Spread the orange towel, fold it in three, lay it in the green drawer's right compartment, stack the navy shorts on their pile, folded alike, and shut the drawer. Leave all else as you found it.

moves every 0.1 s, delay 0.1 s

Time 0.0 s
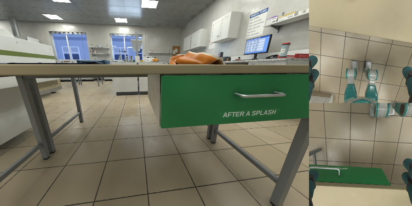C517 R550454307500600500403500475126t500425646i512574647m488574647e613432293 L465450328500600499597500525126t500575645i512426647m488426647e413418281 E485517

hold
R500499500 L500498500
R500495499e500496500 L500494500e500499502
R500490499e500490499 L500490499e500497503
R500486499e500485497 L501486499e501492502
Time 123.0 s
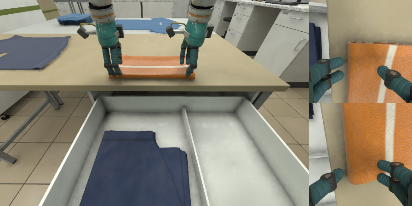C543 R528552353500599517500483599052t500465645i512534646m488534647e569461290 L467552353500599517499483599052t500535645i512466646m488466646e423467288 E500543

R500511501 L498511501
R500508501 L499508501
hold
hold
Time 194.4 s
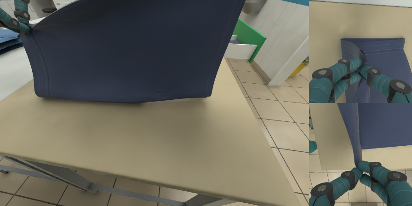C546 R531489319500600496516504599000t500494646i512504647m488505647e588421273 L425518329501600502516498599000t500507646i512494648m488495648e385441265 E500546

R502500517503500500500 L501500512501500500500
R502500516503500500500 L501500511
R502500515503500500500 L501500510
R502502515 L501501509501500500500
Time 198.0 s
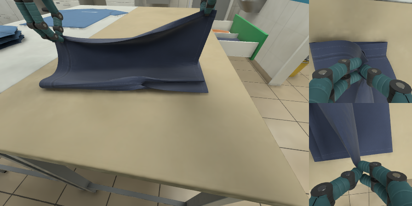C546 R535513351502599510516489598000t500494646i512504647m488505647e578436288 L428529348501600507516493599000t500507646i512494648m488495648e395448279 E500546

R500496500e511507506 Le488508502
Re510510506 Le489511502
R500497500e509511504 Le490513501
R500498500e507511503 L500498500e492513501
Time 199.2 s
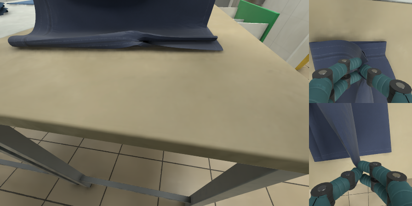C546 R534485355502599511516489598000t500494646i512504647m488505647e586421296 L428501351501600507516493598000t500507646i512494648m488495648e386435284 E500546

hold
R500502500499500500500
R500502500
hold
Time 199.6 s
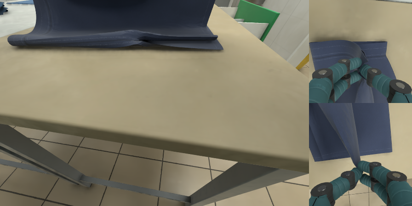C546 R535485355502599510516490598000t500494646i512504647m488505647e586422296 L428501351501600507516493598000t500507646i512494648m488495648e386436284 E500546

hold
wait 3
R500502502 L500501501
R501504503 L500502502
R501507505 L500504503
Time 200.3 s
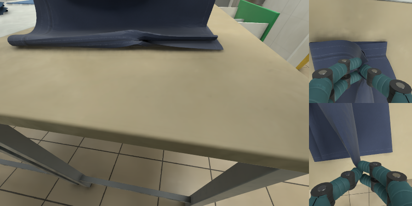C546 R535486355502599510516490598000t500494646i512504647m488505647e586423296 L428502351501600507516493598000t500507646i512494648m488495648e386436284 E500546

R501509507 L500505504
R501512510 L500507505
R501513511 L501508506
R501515512 L501508507
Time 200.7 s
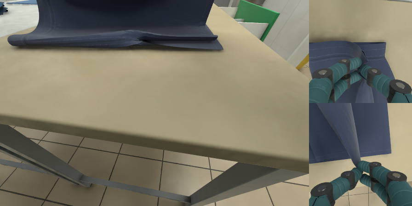C546 R535490358502599510516490598000t500494646i512504647m488505647e585425298 L428504353501600507516493598000t500507646i512494648m488495648e387437285 E500546

R501515512 L501508507
R502515512 L501509507
R502514512 L500508507501500500500
R501515512 L500508506
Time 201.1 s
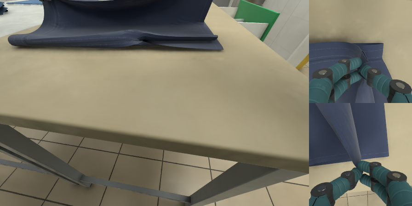C546 R536497364502599510516490598000t500494646i512504647m488505647e582429300 L428508356501600507516493598000t500507646i512494648m488495648e389439288 E500546

R501515512 L501508506
R502515512 L501508507
R502515513 L501508507
R502515513 L500509507
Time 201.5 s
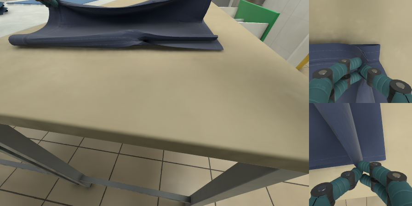C546 R536503369502599510516490598000t500494646i512504647m488505647e579434303 L429511359501600508516492598000t500507646i512494648m488495648e391441290 E500546

R501515512501501500500 L500509507
R501515512 L501508507
R501515512 L501508507
R502515512e488510505 L500508507
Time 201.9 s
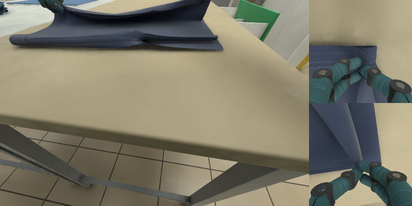C546 R537511375502599511517489598000t500494646i512504647m488505647e574441306 L429515362501600508516492598000t500507646i512494648m488495648e393444292 E500546

R502514512 L501508506501501500500
R499498498 L499500500500500500500
hold
hold
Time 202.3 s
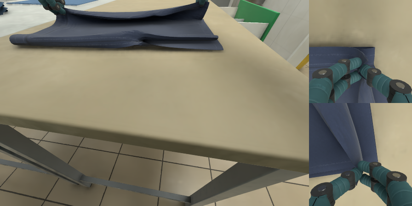C546 R537512376502599511516489598000t500494646i512504647m488505647e572442306 L429516363501600508516492598000t500507646i512494648m488495648e393444293 E500546

hold
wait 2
E505495
E525474
E557443
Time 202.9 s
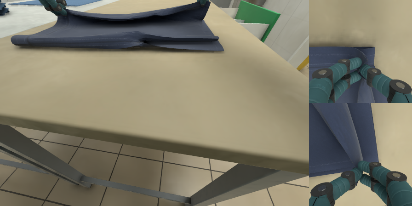C545 R539512375502599511518489598000t500494646i512504647m488505647e574442305 L430516364501600508517492598000t500507646i512494648m488495648e394444294 E501545

E591409
E616385
E625375
E470530
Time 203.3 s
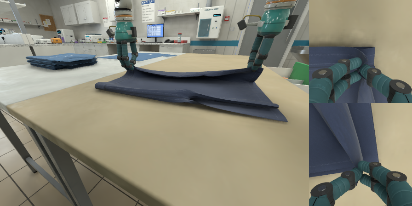C523 R591520347506599509553489584000t500494646i512504647m488505647e597450269 L486524377504600507553492584000t500507646i512494648m488495648e426452326 E523523

hold
hold
hold
hold
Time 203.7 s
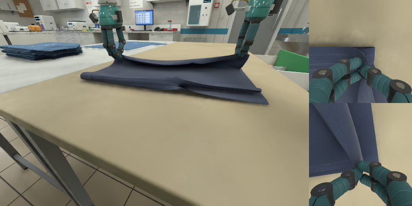C532 R571517361504599510539489591000t500494646i512504647m488505647e589446284 L462521374503600507539492592000t500507646i512494648m488495648e411449314 E514532

R500501500
R499500500
R499499500
hold
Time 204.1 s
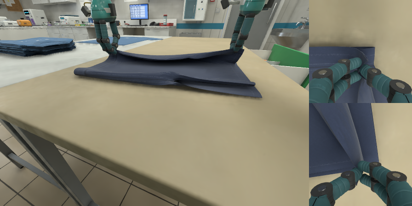C533 R568517362504599510538489592000t500494646i512504647m488505647e588446286 L460520374503600507537492592000t500507646i512494648m488495648e410449313 E513533

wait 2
R499499500 L499500500
R497499501 L497500501 B500498500
R495499502 L494500502 B499495500
R501500499 L500500500
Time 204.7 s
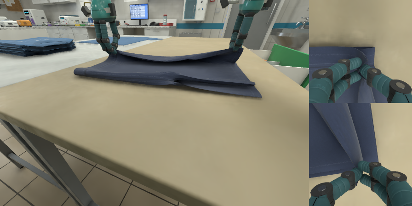C533 R568516362504599510538489592000t500494646i512504647m488505647e588446286 L460520374503600507537492592000t500507646i512494648m488495648e410449313 E513533

R503500498
hold
L499500500
hold
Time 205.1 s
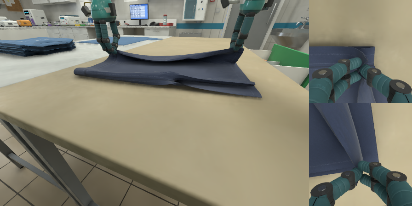C533 R568516362504599510538489592000t500494646i512504647m488505647e588446286 L460520374503600507537492592000t500507646i512494648m488495648e410449313 E513533

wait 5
R499500500
hold
hold
R500500500
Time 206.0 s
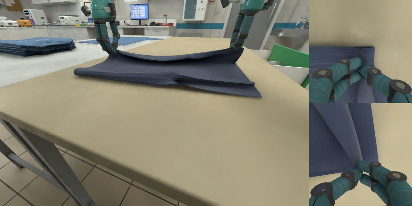C533 R568516362504599510538489592000t500494646i512504647m488505647e588446286 L460520374503600507537492592000t500507646i512494648m488495648e410449313 E513533

hold
L499500500
R499499499 L499499499
R499498498 L499497497
R499496497 L498496496
R499495495 L498494495
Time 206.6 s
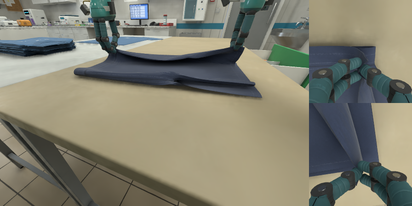C533 R568515362504599510538489592000t500494646i512504647m488505647e588445286 L460519373503600507537492592000t500507646i512494648m488495648e410448313 E513533

R498494494 L497493494
R498493494 L497491492
R497492493 L497490492
R498491493 L497490492499500500500
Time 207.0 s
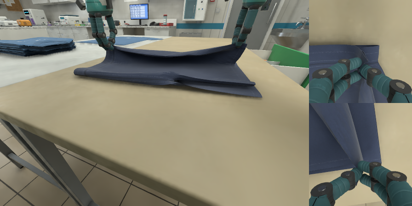C533 R567512359504599510538489592000t500494646i512504647m488505647e591443284 L459516370503600507538492592000t500507646i512494648m488495648e407446311 E513533

R498491493 L497491492
R498492494 L497491492
R498493495 L497492493
R499495496 L498494495
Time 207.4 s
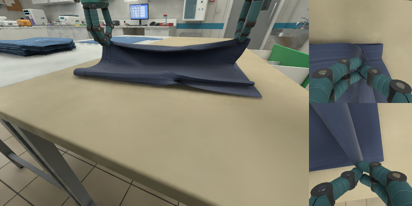C533 R566508356504599510538489592000t500494646i512504647m488505647e593440282 L457511366503600507537493592000t500507646i512494648m488495648e404444309 E513533

R499497497 L498496497
R499498498 L498497498
L499499498
L500500499
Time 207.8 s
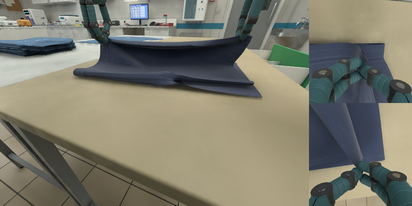C533 R566507355504599510538489592000t500494646i512504647m488505647e593439281 L457510365503600507537493592000t500507646i512494648m488495648e403443308 E513533

hold
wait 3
R500501500499499500500 L500501500
R500502500e497497501 L500502500e501497500
R500502500e497494500 L500502500e502492500
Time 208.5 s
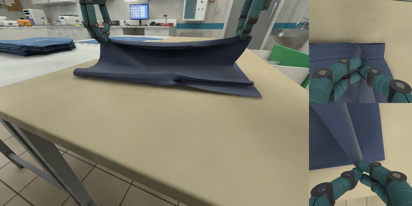C533 R566507355504599510537490592000t500494646i512504647m488505647e593439282 L457510365503600506538493592000t500507646i512494648m488495648e402443308 E513533

R500501500e496492499 Le503490500
Re495493500 Le504489499
Re493491499 Le505487499
Re492492499 Le506488499
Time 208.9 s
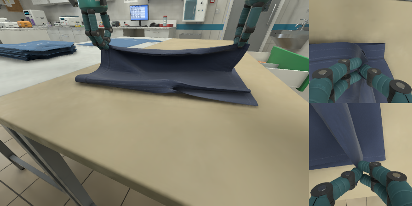C533 R566513354504599509537490592000t500494646i512504647m488505647e591442281 L457516364503600507537493592000t500507646i512494648m488495648e404445307 E513533

R500500500e492493498 Le506488498
R500501499e492495498 L499501500e506491498
R500498500e494495498 L500498500e505492497
Re497498499 Le503496498
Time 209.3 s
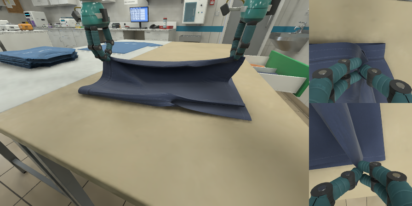C533 R565522353504599509537490592000t500494646i512504647m488505647e587448279 L456525363503600506537493592000t500507646i512494648m488495648e406449305 E513533

hold
hold
hold
hold
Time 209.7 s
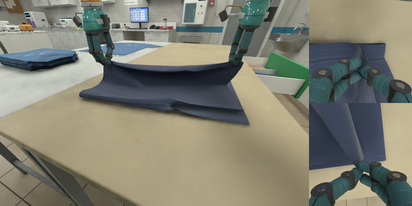C533 R565525353504600509537490592000t500494646i512504647m488505647e586449278 L456528363503600506538493592000t500507646i512494648m488495648e407450304 E513533

hold
hold
R501501502 L500500501
R501503503501501500500 L500502502
R501505504 L501504504
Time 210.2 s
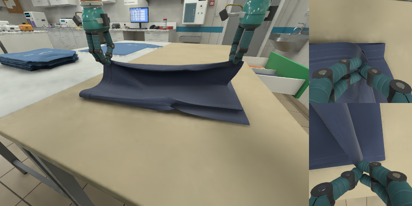C533 R566524353504599509537490592000t500494646i512504647m488505647e586449279 L456527363503600506537493592000t500507646i512494648m488495648e407450304 E513533

R502506505501500499500 L502505505
R503508507 L502507506
R503510508502500499500 L502508507
R503511509 L503509508501500500500
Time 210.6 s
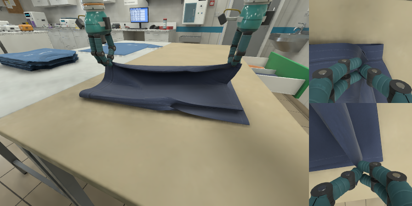C533 R566527355505599511538489592000t500494646i512504647m488505647e585452280 L457530365503600506537493592000t500507646i512494648m488495648e409452305 E513533

R504511509 L504509508
R503512509502500500500 L503509508
R503511509502500499500 L502509508
R503511509502500499500 L503509508
